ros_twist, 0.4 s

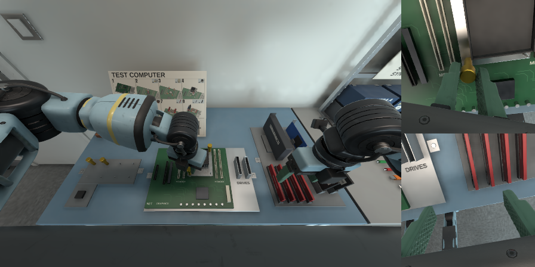R 326 -271 158, 0 0 -100, 1 -100 0, 84. L 392 42 74, 0 0 -100, -37 -93 0, 21. Base. Head 0 50. Camera 180 0 526, 64 0 -77, 0 -100 0

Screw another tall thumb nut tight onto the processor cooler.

right_twist: {linear: {x: 0.000, y: 0.000, z: 0.000}, angular: {x: 0.00, y: 0.00, z: 0.00}}
right_gripper: {position: 0.084}
left_twist: {linear: {x: -0.022, y: 0.013, z: 0.000}, angular: {x: 0.00, y: 0.00, z: 0.00}}
left_gripper: {position: 0.021}
cmd_vel: {linear: {x: 0.000, y: 0.000}, angular: {z: 0.000}}
head: {pan: 0.00, tilt: 0.00}
